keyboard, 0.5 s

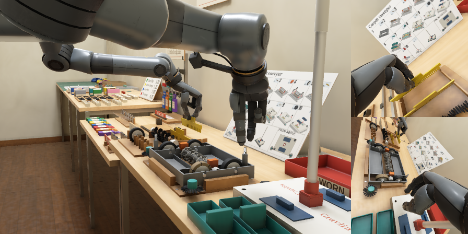R 138 156 720, 0 100 -1, 35 1 94, 26, tips 16 26 123, 25 68 125, 6 68 124, -13 40 66. L 59 210 1306, 2 100 -1, -96 1 -28, 0, tips 17 -37 123, 24 -53 124, 6 -52 125, -14 -43 56. Base. Camera 1130, 0 16 99, 100 0 0

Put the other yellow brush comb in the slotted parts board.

L> f8 w1
